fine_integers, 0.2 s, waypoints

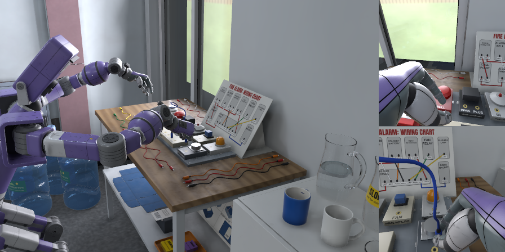R 726 -167 910, 24 48 -84, 91 -41 3, 1, tips 15 36 123, 16 59 125, 7 45 63, -10 43 56. L 715 259 1011, 30 -47 -83, -90 -42 -9, 7, tips 15 -31 125, 16 -62 126, 6 -44 74, -10 -40 66. Base. Camera 63 -1528 1552, 42 83 -36, 90 -44 1
72599,-16652,91019,-23214,-15057,-7042,52,1546,3604,12330,1620,5861,12483,689,4450,6335,-991,4273,5622,71539,25928,101119,23397,-15330,7764,701,1494,-3115,12482,1564,-6233,12592,634,-4400,7367,-990,-4002,6615,0,0,0

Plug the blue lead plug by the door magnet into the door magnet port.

72579,-16623,90680,-23226,-15084,-7048,52,1629,4161,12154,1695,5317,12320,687,4460,6340,-989,4278,5618,71535,25924,101125,23397,-15330,7766,705,1430,-3050,12483,1558,-6223,12591,628,-4412,7352,-991,-3979,6638,-1,-23,-1
